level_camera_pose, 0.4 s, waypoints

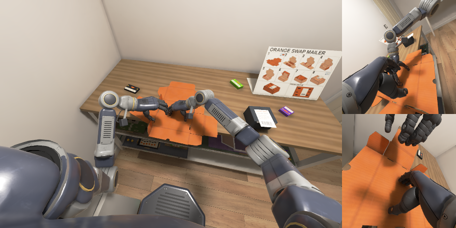R 40 599 434, -1 100 2, -90 -2 44, 84, tips 16 -3 125, 21 96 125, 4 97 125, -13 97 122, -28 98 106. L -59 489 361, 35 93 11, -89 37 -28, 59, tips 15 -10 125, 21 -85 125, 4 -84 125, -12 -85 121, -28 -87 109. Base. Head 12 53. Camera 616, 0 80 61, 100 0 0
R510650358499600502410498544084t500500500i500500500m500500500r500500500l500500500 L485622340535593511411537472059t500500500i500500500m500500500r500500500l500500500 B500500500 E500500

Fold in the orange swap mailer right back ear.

R510653358501600500410501544086t502502500m499507501 L489623341531595511411533469059t500501500l500499501
